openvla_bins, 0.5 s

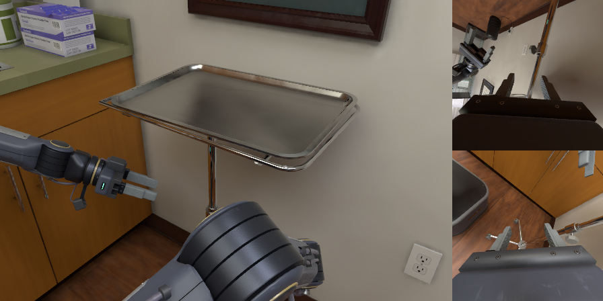R -23 255 776, -68 28 68, 10 -88 46, 70. L -176 92 874, 91 32 25, -13 -34 93, 55. Camera 1269, 0 -86 -51

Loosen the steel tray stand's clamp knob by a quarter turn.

162 101 210 137 137 193 162 176 124 164 153 187 94 128
